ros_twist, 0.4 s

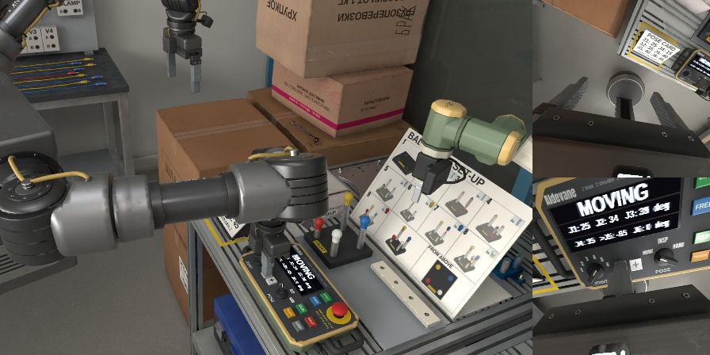R 535 -215 50, 0 0 -100, -20 -98 0, 0. L 551 189 377, 0 0 -100, 0 -100 0, 110. Base. Camera -45 -889 862, 54 65 -53, 79 -61 6

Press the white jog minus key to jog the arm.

right_twist: {linear: {x: 0.000, y: 0.000, z: 0.010}, angular: {x: 0.00, y: 0.00, z: 0.00}}
right_gripper: {position: 0.000}
left_twist: {linear: {x: 0.000, y: 0.000, z: 0.000}, angular: {x: 0.00, y: 0.00, z: 0.00}}
left_gripper: {position: 0.110}
cmd_vel: {linear: {x: 0.000, y: 0.000}, angular: {z: 0.000}}
